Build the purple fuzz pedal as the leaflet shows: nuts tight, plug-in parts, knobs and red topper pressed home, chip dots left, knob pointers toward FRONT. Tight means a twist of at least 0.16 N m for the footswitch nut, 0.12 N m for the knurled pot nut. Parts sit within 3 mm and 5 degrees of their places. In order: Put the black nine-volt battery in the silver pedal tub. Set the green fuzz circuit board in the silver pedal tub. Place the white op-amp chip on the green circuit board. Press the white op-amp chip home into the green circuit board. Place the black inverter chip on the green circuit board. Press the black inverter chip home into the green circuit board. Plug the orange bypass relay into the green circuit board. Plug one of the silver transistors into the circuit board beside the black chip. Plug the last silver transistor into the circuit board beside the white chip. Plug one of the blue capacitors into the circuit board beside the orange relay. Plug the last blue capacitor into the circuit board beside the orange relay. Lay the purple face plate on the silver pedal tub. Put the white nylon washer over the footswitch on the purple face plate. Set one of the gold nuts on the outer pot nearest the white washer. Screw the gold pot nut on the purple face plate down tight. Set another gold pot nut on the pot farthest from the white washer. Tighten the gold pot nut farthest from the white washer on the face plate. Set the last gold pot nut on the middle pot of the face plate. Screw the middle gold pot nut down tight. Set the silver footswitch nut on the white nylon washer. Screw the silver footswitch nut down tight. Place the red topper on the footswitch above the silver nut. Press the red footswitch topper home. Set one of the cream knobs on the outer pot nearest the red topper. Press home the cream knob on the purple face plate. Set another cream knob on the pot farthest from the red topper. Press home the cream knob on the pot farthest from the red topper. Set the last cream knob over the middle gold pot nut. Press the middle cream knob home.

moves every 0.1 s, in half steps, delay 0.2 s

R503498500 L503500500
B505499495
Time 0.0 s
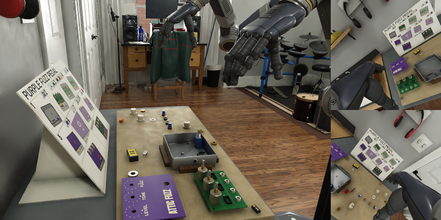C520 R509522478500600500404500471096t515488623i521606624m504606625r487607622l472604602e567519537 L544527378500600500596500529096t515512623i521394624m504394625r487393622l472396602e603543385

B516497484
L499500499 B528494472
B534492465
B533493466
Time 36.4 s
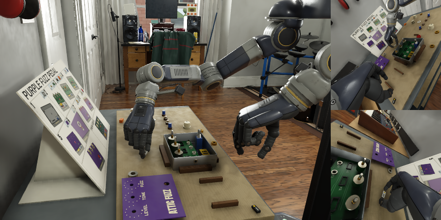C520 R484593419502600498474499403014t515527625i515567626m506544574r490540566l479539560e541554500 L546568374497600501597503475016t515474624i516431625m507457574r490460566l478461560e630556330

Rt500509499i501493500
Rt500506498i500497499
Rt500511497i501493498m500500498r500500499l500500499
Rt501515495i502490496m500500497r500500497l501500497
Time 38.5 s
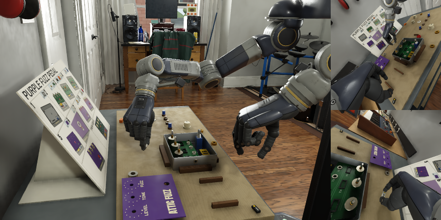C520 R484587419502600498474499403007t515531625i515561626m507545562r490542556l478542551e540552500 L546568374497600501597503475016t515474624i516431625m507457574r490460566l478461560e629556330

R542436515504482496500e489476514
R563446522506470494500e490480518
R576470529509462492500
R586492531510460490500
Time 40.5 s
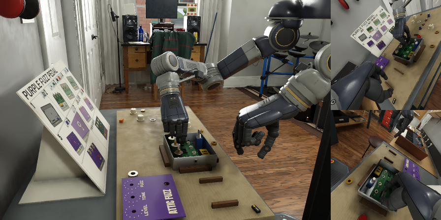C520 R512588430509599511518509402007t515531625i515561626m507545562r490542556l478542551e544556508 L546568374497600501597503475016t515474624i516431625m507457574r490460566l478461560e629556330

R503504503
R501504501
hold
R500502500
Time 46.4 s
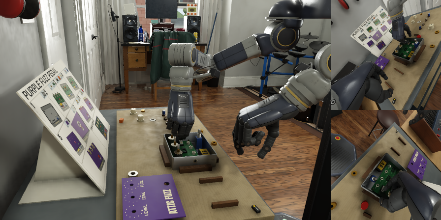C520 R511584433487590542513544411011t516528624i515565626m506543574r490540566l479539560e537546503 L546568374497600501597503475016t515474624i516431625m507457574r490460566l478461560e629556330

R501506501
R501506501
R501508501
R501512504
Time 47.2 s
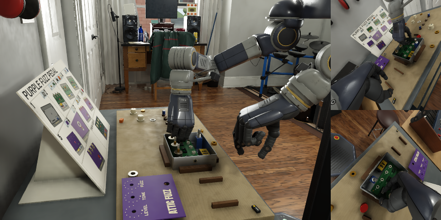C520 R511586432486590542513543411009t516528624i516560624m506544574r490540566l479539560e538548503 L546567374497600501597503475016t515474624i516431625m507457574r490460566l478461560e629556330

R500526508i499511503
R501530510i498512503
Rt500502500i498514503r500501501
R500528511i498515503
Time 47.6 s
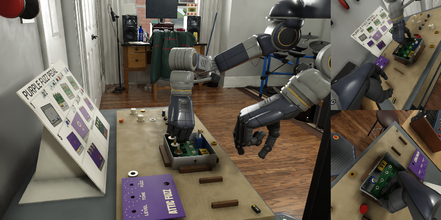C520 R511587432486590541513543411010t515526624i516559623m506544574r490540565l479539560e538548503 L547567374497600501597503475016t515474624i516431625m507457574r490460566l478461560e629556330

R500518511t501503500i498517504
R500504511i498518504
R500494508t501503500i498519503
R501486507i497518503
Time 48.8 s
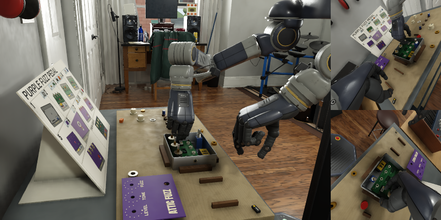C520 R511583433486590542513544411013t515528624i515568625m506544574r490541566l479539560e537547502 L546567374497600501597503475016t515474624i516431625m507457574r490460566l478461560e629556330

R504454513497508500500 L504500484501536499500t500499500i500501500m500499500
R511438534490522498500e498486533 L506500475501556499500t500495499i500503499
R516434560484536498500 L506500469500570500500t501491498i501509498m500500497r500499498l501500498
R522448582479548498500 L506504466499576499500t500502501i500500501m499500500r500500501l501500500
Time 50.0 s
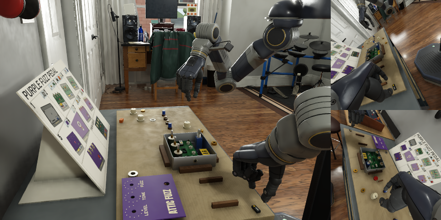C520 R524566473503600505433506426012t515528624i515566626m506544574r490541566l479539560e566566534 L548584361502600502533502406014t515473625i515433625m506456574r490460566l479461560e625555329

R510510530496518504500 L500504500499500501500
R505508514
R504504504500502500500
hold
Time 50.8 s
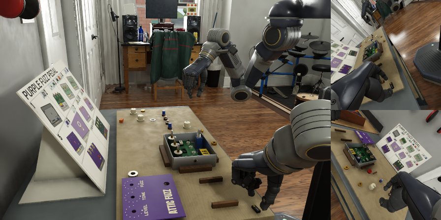C520 R526568483498600498418497442012t515528624i515566626m506544574r490541566l479539560e584575534 L548588361502600502533501406014t515473625i515433625m506456574r490460566l479461560e626556330

L503520500
L501518501
L501514501
L501510501
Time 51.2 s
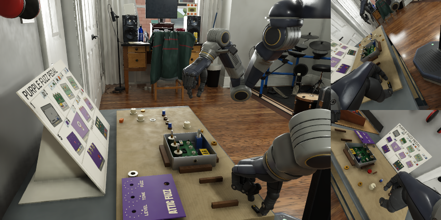C520 R526568483498600498418497442012t515528624i515566626m506544574r490541566l479539560e584575534 L549592361502600502533501406014t515473625i515433625m506456574r490460566l479461560e627558331

L500506500
L500504500
hold
hold
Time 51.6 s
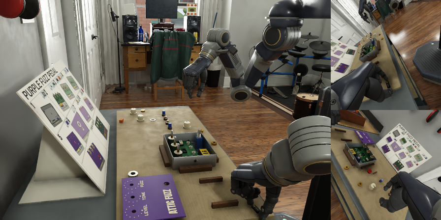C520 R526568483498600498418497442012t515528624i515566626m506544574r490541566l479539560e584575534 L548594361502600502533501406014t515473625i515433625m506456574r490460566l479461560e627559332

L503500500501500501500
Li499499501
L503502500501500501500
hold
L500502500
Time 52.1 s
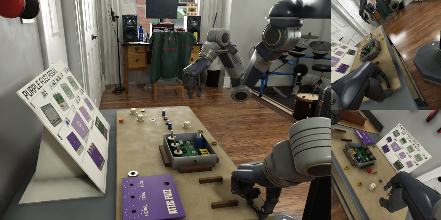C520 R526568483498600498418497442012t515528624i515566626m506544574r490541566l479539560e584575534 L549594361501600503533502406014t515473625i515433625m506456574r490460566l479461560e627560333

hold
Li500498500
L501502499503498500500
hold
Li499497500
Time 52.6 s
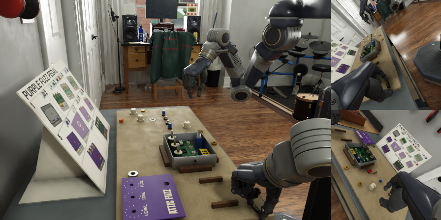C520 R526568483498600498418497442012t515528624i515566626m506544574r490541566l479539560e584575534 L548594361501600504533503406014t515473625i515434625m506456574r490460566l479461560e627560333

Lt500500499
hold
Li499498501
hold
L500502500501500501500t500497500i500501500
L500502500503500503500t500500501i500499500e503498497
hold
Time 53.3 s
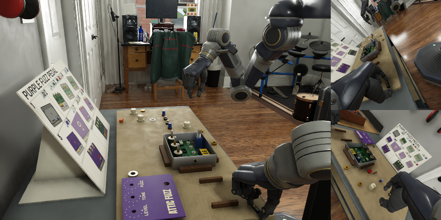C520 R527568483498600498418497442012t515528624i515566626m506544574r490541566l479539560e584575534 L549594361501600505534504406014t515473624i515433625m506456574r490460566l479461560e628560333

L503502500500500500500t500502500
L501502501
Lt499502500i499498501
Lt499502500
L503502500503500500500
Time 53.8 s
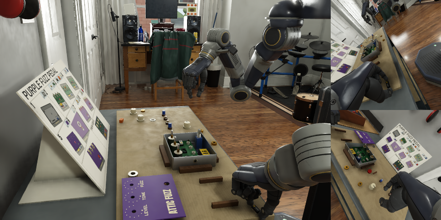C520 R526568483498600498418497442012t515528624i515566626m506544574r490541566l479539560e584575534 L548594361500600506534506406013t515473624i515434625m506456574r490460566l479461560e628560333

hold
L500502500501500501500i500497500
hold
L501502501
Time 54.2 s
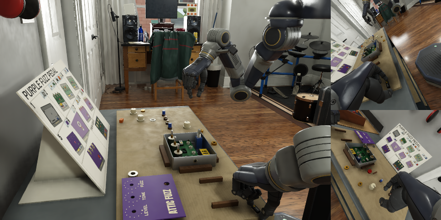C520 R526568483498600498418497442012t515528624i515566626m506544574r490541566l479539560e584575534 L549594361500600508534507406015t515475624i515434626m506456574r490460566l479461560e628560333

Lt500499500i499497500
Lt500496500i499502500
Lt500495500i500503500
Li500504500
Lt501494500i501505500
Li501506500
Lt501493500i501507500
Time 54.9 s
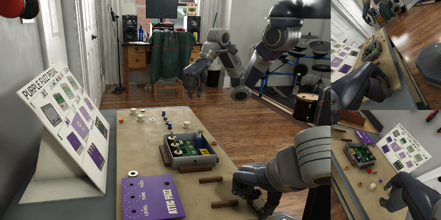C520 R527568483498600498418497442012t515528624i515566626m506544574r490541566l479539560e584575534 L549594361499600508534508406013t514473625i515434626m506456574r490460566l479461560e629560333

Lt500492499i500508499
Lt500492499i501509499
Lt500495499i500504499
Lt501491497i501508497m500500499r500500499l500500499
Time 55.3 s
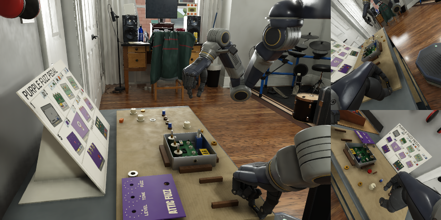C520 R527568483498600498418497442012t515528624i515566626m506544574r490541566l479539560e584575534 L549594361499600508534508406008t515471625i515439626m506456574r490460566l479461560e629560333

Lt501486496i502512496m500500497r500500497l500500497
hold
Lm500500497r500500497l501500497
Li502512496m500500497r500500497
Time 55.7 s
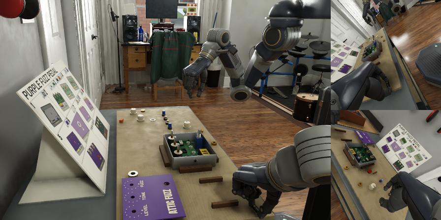C520 R526568483498600498418497442012t515528624i515566626m506544574r490541566l479539560e584576534 L548594361499600508534508406007t515470625i515440626m506456572r490460564l479461558e629560333

Lm500500497r500500497l500500498
L503498500m500500497r500500497l500500498
L503492500
L501484501m500500497r500499497l500499498
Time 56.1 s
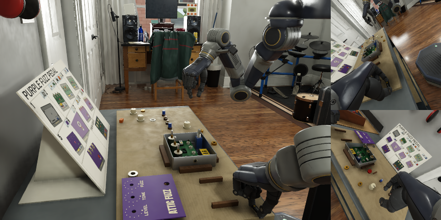C520 R526568483498600498418497442012t515528624i515566626m506544574r490541566l479539560e584575534 L548594361499600508534508406007t515469625i516440626m507456569r490460560l479460555e629560333

R501498501 L501478501
L501476501m500500497l500499498
L501478501
L501486501t502487496m500499498r500499499l500499499
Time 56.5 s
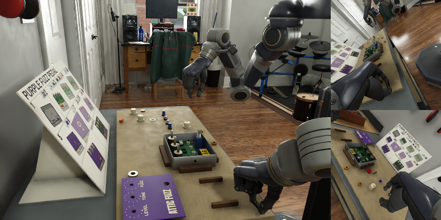C520 R526567483498600498418497442012t515528624i515566626m506544574r490541566l479539560e584575534 L549590361499600508534508406007t514469625i516440626m507456566r490459557l479459553e628559332

hold
hold
Lm500500499r499498499
L501496501
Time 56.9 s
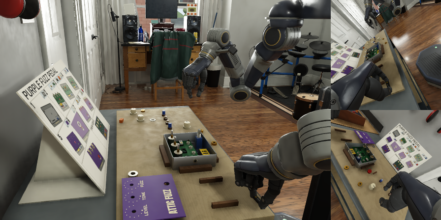C520 R526567483498600498418497442012t515528624i515566626m506544574r490541566l479539560e584575534 L548588361499600508534508406007t515469625i516440626m507455563r490459556l478458551e628558332

L497478506501490499500
L493462513501474499500
L484464530503450500500e521508507
L475478544504426499500
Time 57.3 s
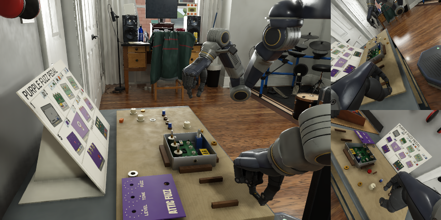C520 R526567483498600498418497442012t515528624i515566626m506544574r490541566l479539560e584575534 L548585362500600509539508408007t515469625i516440626m507455563r490457556l478458551e628558331

L471490548504414499500
L470496549506412500500
L471498551504412501500
L471500551504412501500
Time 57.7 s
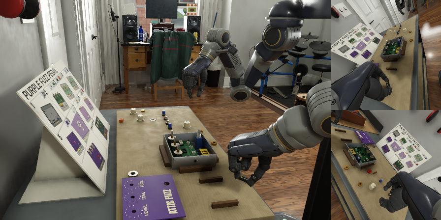C520 R526567483498600498418497442012t515528624i515566626m506544574r490541566l479539560e584575534 L542581371496599509582509443007t515469625i516440626m507455563r490457556l478458551e633563335

L470498549506414503500
L470498546504416504500
L474500542503420506500
L477500539501426504500e406516541
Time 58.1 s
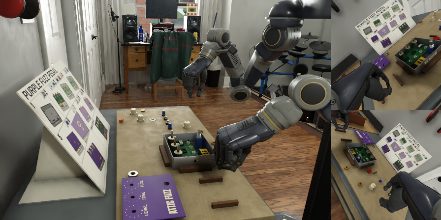C520 R526567483498600498418497442012t515528624i515566626m506544574r490541566l479539560e584575534 L535581382488599508599512505007t515469625i516440626m507455563r490457556l478458551e628572345

L477500536500430503500e392500535
L476500535500432503500e386494544
L476500538501432504500e389490555
L478492538501446507500e430512588
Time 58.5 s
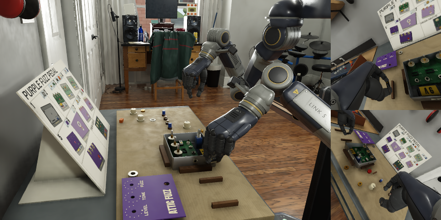C520 R526567483498600498418497442012t515528624i515566626m506544574r490541566l479539560e584575534 L529581390483598501582514556007t515469625i516440626m507455563r490457556l478458551e607577355

L487494527500464506500e486538617
L496504516500472500500e514538612
L496504513499476501500e513524596
L493500513499476501500e507514588
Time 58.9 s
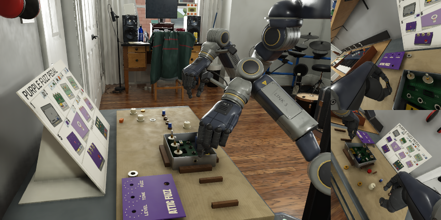C520 R526568483498600498418497442012t515528624i515566626m506544574r490541566l479539560e584575534 L524580396480598495555515582007t515469625i516440626m507455563r490457556l478458551e593580373

L493500513499476501500e503506581
L493500513500476503500e502500574
L490500515500470503500e498492581
L487498521500462503500e492480595
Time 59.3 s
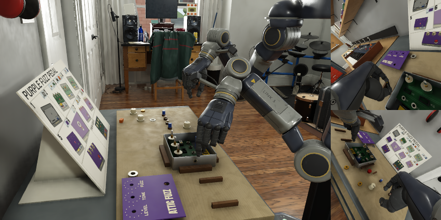C520 R526568483498600498418497442012t515528624i515566626m506544574r490541566l479539560e584575534 L523581399481598491539516591007t515469625i516440626m507455563r490457556l478458551e594584393

L484500527499456504500e489470603
L486500528499454504500e486462600
L486508528499452501500e482452593
L483518528499450501500e478442586
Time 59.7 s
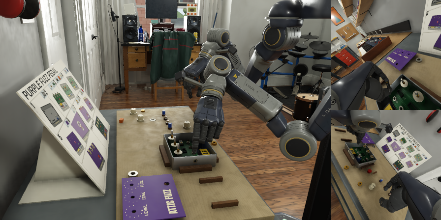C520 R526568483498600498418497442012t515528624i515566626m506544574r490541566l479539560e584575534 L519581404482597485510517598007t515469625i516440626m507455563r490457556l478458551e593580413

L487526521499464501500e487454563
L497530508e504480533
R503498497 L501522499500496500500e508496511
hold
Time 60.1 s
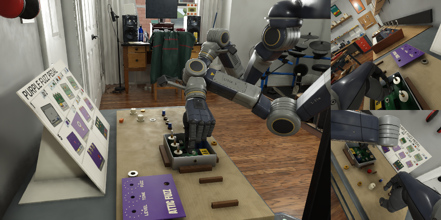C520 R526568483498600498418497442012t515528624i515566626m506544574r490541566l479539560e584575534 L516585409487597479481519596007t515469625i516440626m507455563r490457556l478458551e589569431

L501500499
hold
hold
L503502497501500501500
L503508494e507500504
